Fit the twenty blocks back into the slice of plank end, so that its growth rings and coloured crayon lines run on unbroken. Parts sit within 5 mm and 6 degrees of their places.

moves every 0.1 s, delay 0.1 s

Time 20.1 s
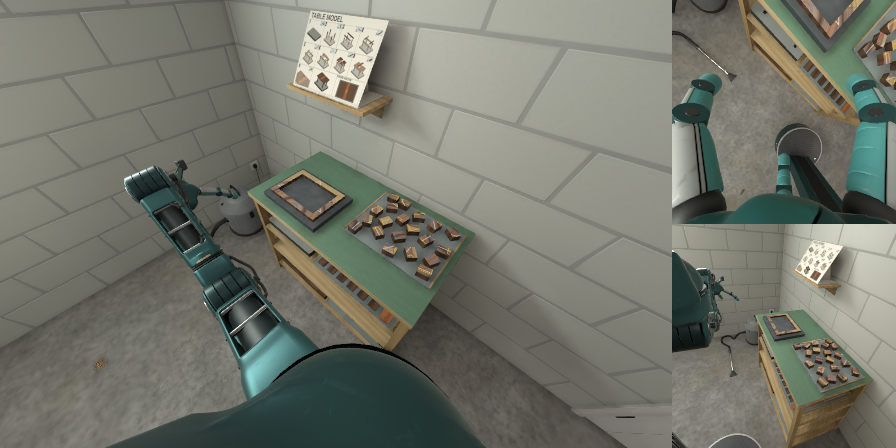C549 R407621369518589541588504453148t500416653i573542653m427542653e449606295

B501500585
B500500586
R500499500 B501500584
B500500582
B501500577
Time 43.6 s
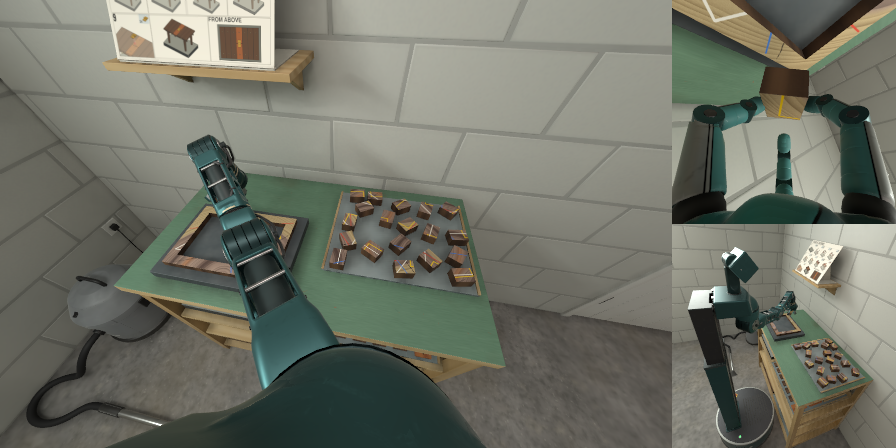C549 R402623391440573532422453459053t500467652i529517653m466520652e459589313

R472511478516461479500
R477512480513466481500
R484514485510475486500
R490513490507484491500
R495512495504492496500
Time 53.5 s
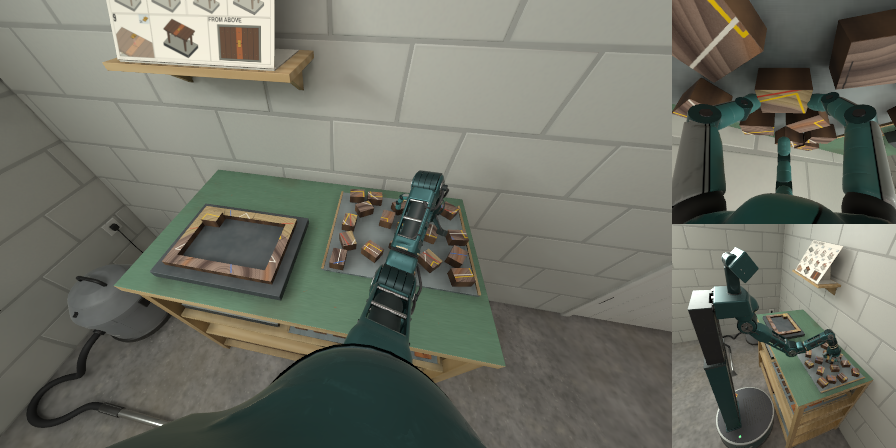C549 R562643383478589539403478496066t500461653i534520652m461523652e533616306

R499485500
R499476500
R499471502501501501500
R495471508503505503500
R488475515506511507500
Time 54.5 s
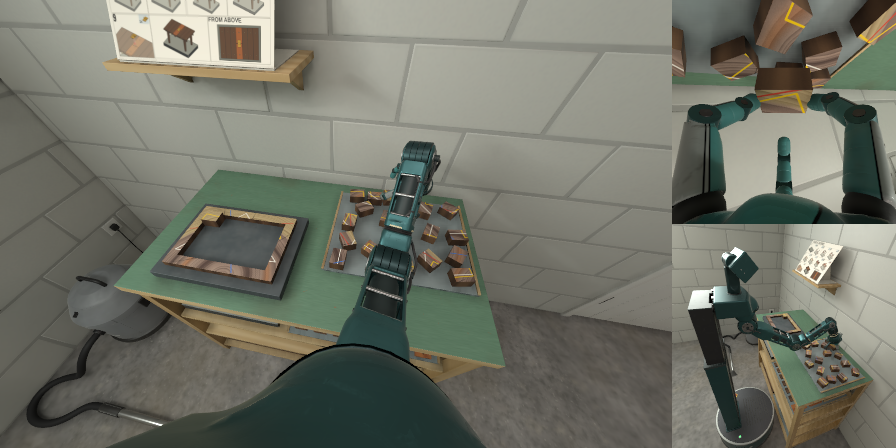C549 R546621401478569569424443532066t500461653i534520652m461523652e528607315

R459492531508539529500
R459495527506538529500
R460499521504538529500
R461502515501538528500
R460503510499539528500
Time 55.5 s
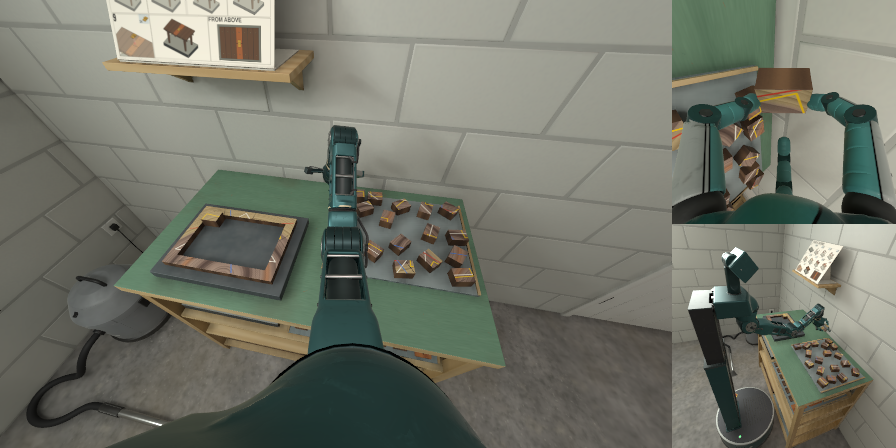C549 R505621412525571566565437543066t500460653i534519652m461523652e503599322

R453502473484539524500
R451501469481540523500
R450501465479540521500
R448501461477540519500
R447502459475540518500
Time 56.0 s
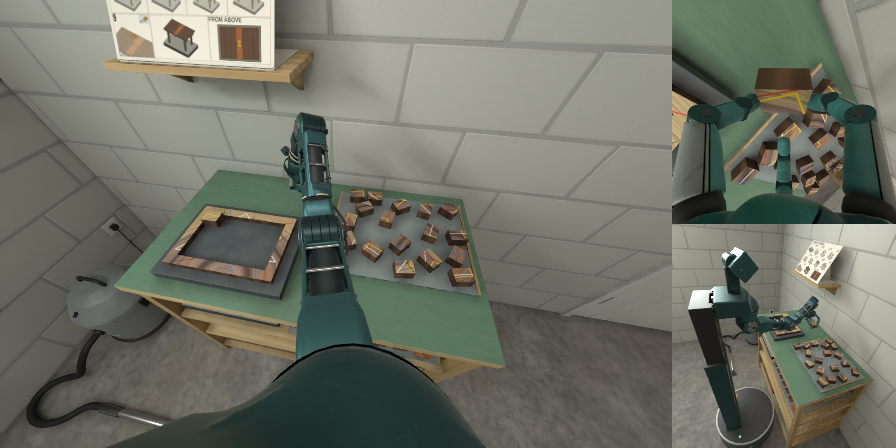C549 R479622394524595519597476497066t500460653i534519652m461523652e492592324

R448503458473540516500
R450505459472538514500
R455508462473534510500
R462510468476529507500
R472511476481521504500
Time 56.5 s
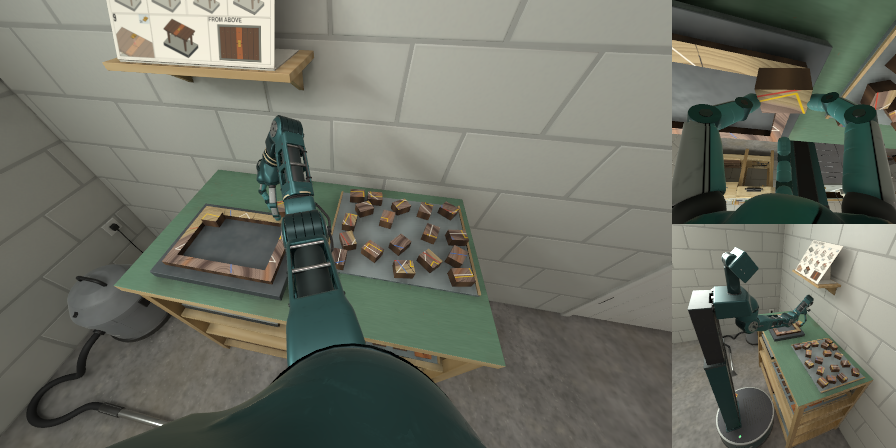C549 R453626372496593463581481445066t500460653i534519652m461523652e485591323

R482512484488514502500
R492511492494507501500
R498509497
R500505500
hold
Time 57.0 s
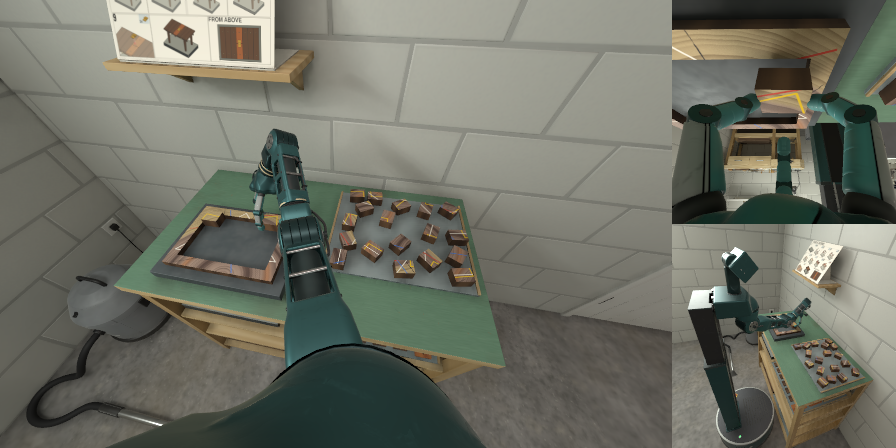C549 R449630368492589456576477439066t500460653i534519652m461523652e484594322

R500500500500500500500
hold
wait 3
R501500500501500501500
R502502499501499501500
R502506499501499501500
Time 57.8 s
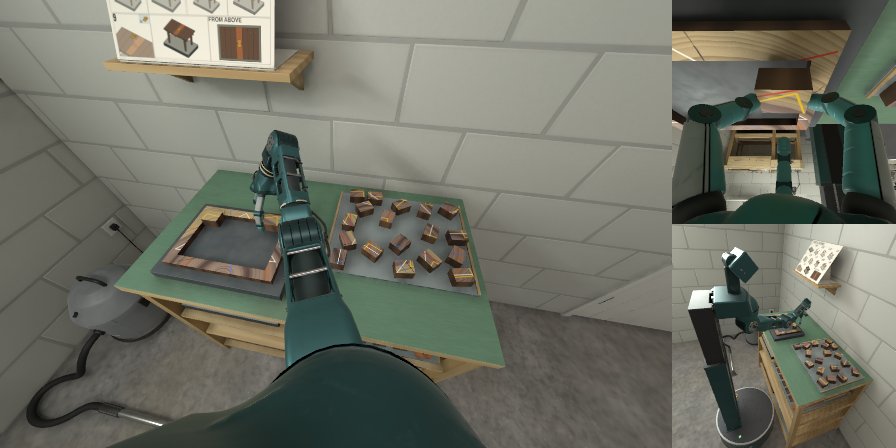C549 R450631368491590456577478439066t500460653i534519652m461523652e484595322

R501509499
R500510500
R500510500
R501509500
R502507501
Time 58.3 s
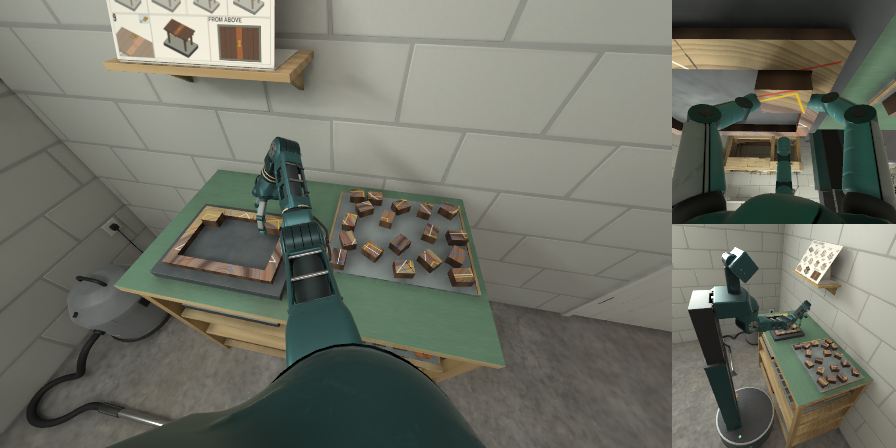C549 R450636368491590457577479440066t500460653i534519652m461523652e485597321

R503504502
R503501502
R502500501
Rt500501499i500500501
Rt500502499
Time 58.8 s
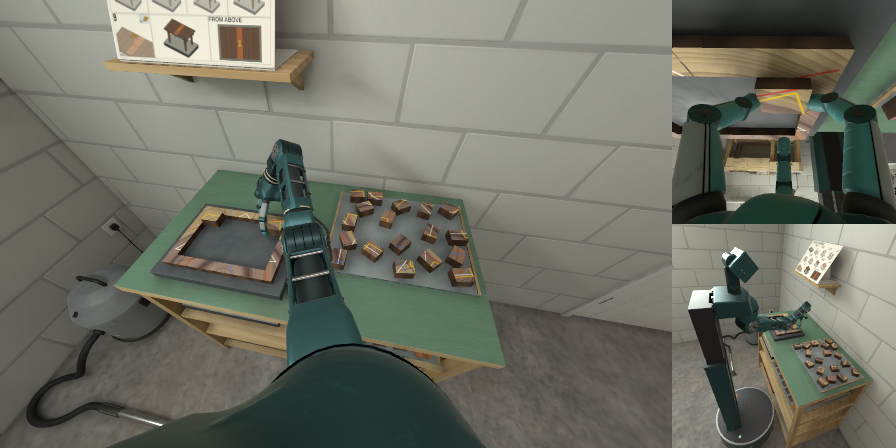C549 R451637369491590457577479440067t500459653i534520653m461523652e485597321

Rt500504498
Rt500491499i509505500
Rt500483499i511506500
Rt500480499i511506499
Rt500491500i505503499
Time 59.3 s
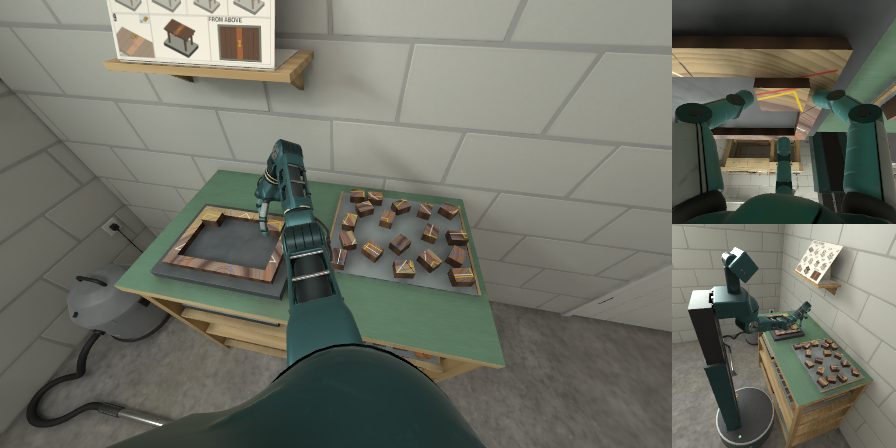C549 R451637369491590457577479440087t500442652i545526653m461523652e485597321

Rt500503501i500500499
Rt500508501
hold
Rt500504500
hold
Rt500501500
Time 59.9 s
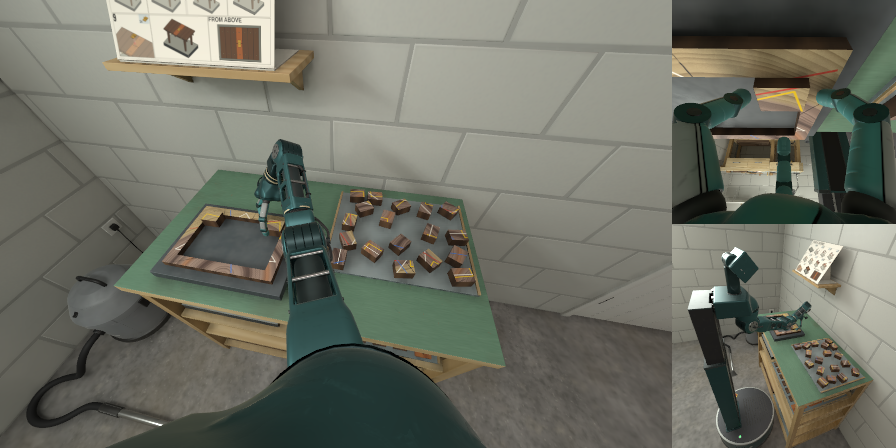C549 R451637369491590457577479440081t500450652i544525652m461523652e485597321

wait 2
R500493500t500504500i496498500
R501486500t500507499i492495499m508496498
R505480502501501498500t500502500i498499500m499500500
R512480504502502495500t500504500i495497500m504498500
R524486509505505490500t500499501i501501501m496502501
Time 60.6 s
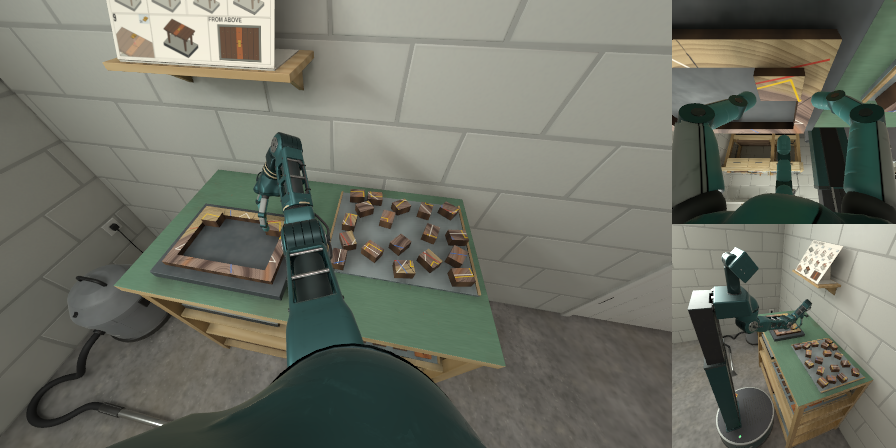C549 R454629370494591459575477438071t500455652i538522652m463521652e485594322

R537494513507508486500
R550498516509511481500t500499500
R559498519511513478500
R564497519513515476500
R567497518514516476500
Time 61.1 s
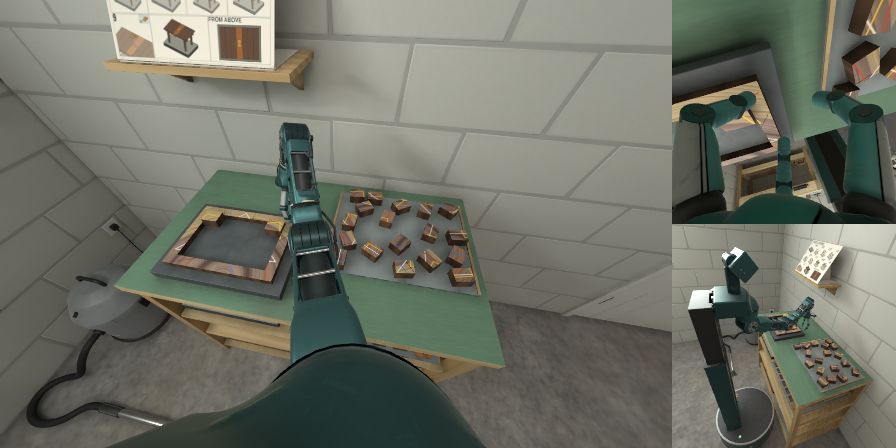C549 R479628378516595473552469421075t500454653i540523653m461523653e490597322

R568498515514516476500
R567501512513514476500
R560506507511511478500
R550511503508508482500
R535516500504505487500
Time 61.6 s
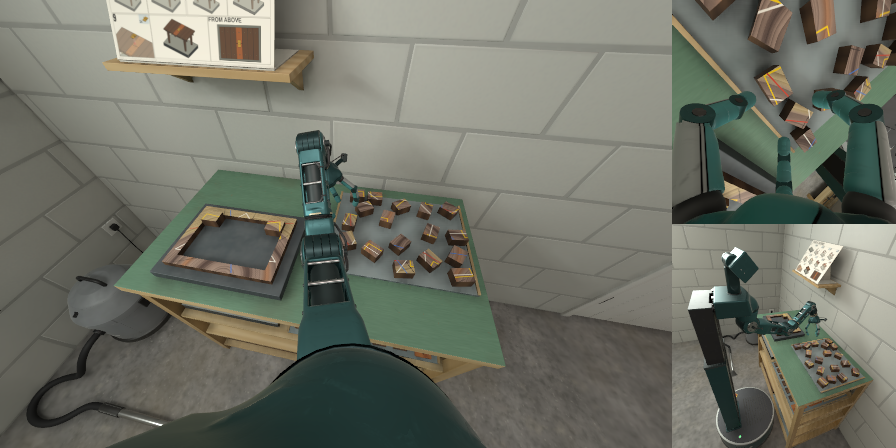C549 R513630384547587485519473406075t500454652i540523653m461523653e495606318

R522519499502502491500
R510517499
R503513499500500498500
R500507500
hold
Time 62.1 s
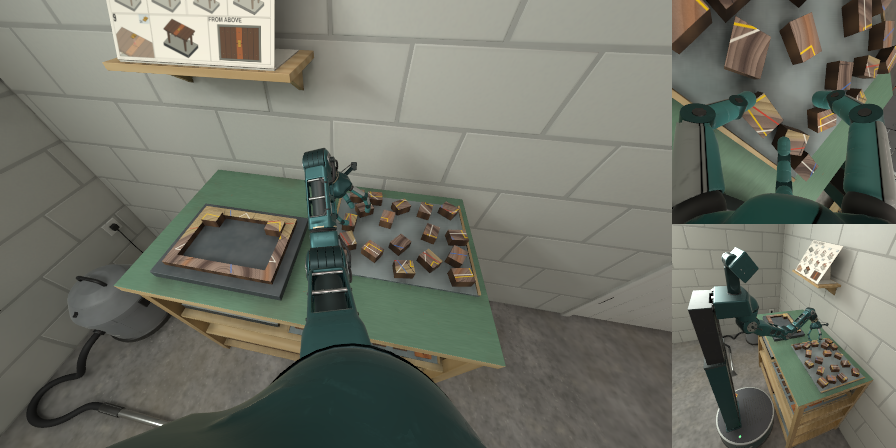C549 R517636383552584485516473405075t500454652i540523653m461523653e496611316

hold
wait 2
R500506500
R500512500
R501516499
R500514500
